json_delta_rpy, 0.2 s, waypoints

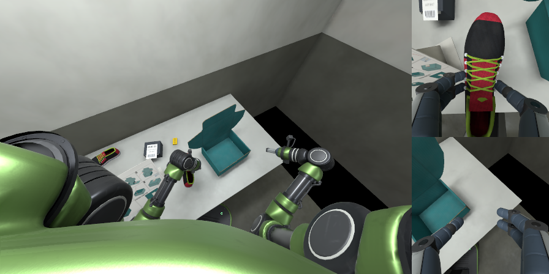R 476 -307 1102, 53 3 -85, 7 -100 1, 59, tips 0 -39 145, 12 37 147, -12 37 146. L 312 157 996, 2 30 -95, 31 -91 -28, 48, tips 0 33 144, 12 -33 147, -12 -32 146. Base. Camera 96 12 1788, 50 9 -86, 18 -98 0

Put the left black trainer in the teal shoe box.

{"right": {"position": {"x": 0.6, "y": 0.2, "z": -0.2}, "thumb": {"thumb_x": 0.0, "thumb_y": -0.6, "thumb_z": 0.0}, "index": {"index_x": 0.0, "index_y": 0.3, "index_z": 0.0}, "middle": {"middle_x": 0.0, "middle_y": 0.3, "middle_z": 0.0}}, "left": {"position": {"x": 28.5, "y": -65.8, "z": 2.0}, "rotation": {"roll": 0.3, "pitch": 0.6, "yaw": -16.0}, "grip": 0.26, "thumb": {"thumb_x": 0.0, "thumb_y": -24.9, "thumb_z": -7.5}, "index": {"index_x": 0.0, "index_y": 23.0, "index_z": -6.9}, "middle": {"middle_x": 0.0, "middle_y": 21.6, "middle_z": -5.9}}}
